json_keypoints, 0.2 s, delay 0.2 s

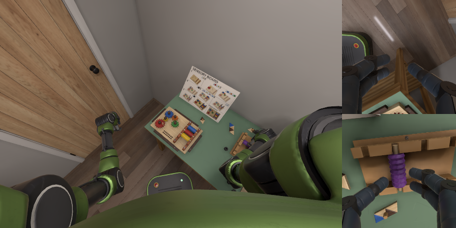R 290 -630 85, -4 6 -100, -64 77 7, 31, tips 0 -25 145, 12 24 147, -12 24 147. L 558 302 117, 0 0 -100, 100 -3 0, 27, tips 0 22 145, 12 -22 146, -12 -22 146. Base. Camera 98 -12 1025, 48 -8 -87, -16 -99 0
{"right": {"points": [295.2, -636.9, 204.5, 306.4, -649.4, 82.9, 273.7, -610.0, 86.7], "thumb": [0.0, -24.7, 145.1], "index": [11.5, 23.6, 147.1], "middle": [-11.5, 23.8, 146.7]}, "left": {"points": [558.1, 301.6, 237.1, 581.8, 301.0, 117.2, 535.0, 302.5, 117.1], "thumb": [0.0, 22.4, 145.2], "index": [11.5, -21.7, 146.3], "middle": [-11.5, -21.5, 146.5]}, "base": [0.0, 0.0, 0.000]}

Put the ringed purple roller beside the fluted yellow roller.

{"right": {"points": [295.6, -635.1, 182.5, 306.6, -647.6, 61.0, 274.1, -608.4, 64.7], "index": [11.5, 23.5, 147.1], "middle": [-11.5, 24.2, 146.7]}, "left": {"points": [558.1, 301.6, 237.1, 581.7, 300.9, 117.1, 535.1, 302.3, 117.0], "index": [11.5, -21.2, 146.2], "middle": [-11.5, -21.0, 146.6]}}
